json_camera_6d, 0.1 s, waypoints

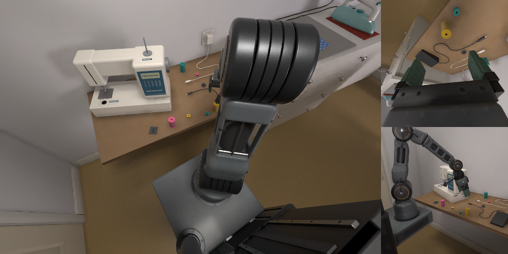R 141 -168 698, 4 26 97, -99 -13 7, 94. Base. Camera 705, 0 -51 -86
{"arm": {"position": [0.141, -0.168, 0.698], "rotation": [-0.144, 0.958, -0.247, -0.989, -0.129, 0.074], "gripper": 0.094}, "base": [0.000, 0.000, 0.000]}

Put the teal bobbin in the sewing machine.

{"arm": {"position": [0.136, -0.163, 0.703], "rotation": [-0.111, 0.957, -0.267, -0.989, -0.081, 0.121], "gripper": 0.084}, "base": [0.000, 0.000, 0.000]}
